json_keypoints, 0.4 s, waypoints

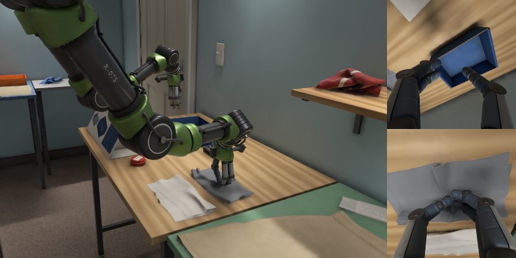R 607 -1 16, 0 0 -100, -2 -100 0, 0, tips 0 -7 142, 12 8 144, -12 8 144. L 658 436 187, 14 0 -99, 65 75 9, 40, tips 0 29 146, 12 -28 147, -12 -28 147. Base. Camera 22 -824 537, 47 82 -32, 87 -49 3
{"right": {"points": [606.4, -1.3, 135.9, 607.0, 8.9, 15.9, 606.7, -11.1, 15.9], "thumb": [0.0, -6.9, 142.2], "index": [11.5, 8.0, 144.4], "middle": [-11.5, 7.8, 144.1]}, "left": {"points": [641.2, 436.0, 305.7, 677.4, 458.3, 189.6, 638.6, 413.4, 184.2], "thumb": [0.0, 29.0, 145.6], "index": [11.5, -27.6, 146.5], "middle": [-11.5, -27.8, 146.5]}, "base": [0.0, 0.0, 0.000]}

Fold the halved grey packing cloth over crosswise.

{"right": {"points": [606.5, 0.1, 143.0, 606.9, 9.2, 23.0, 606.6, -10.8, 23.1], "thumb": [0.0, -10.0, 143.5], "index": [11.5, 10.2, 144.9], "middle": [-11.5, 10.6, 145.3]}, "left": {"points": [641.3, 436.1, 306.0, 677.4, 458.4, 189.9, 638.7, 413.5, 184.5], "thumb": [0.0, 29.1, 145.6], "index": [11.5, -26.9, 146.5], "middle": [-11.5, -27.9, 146.5]}, "base": [0.2, 0.1, 0.000]}
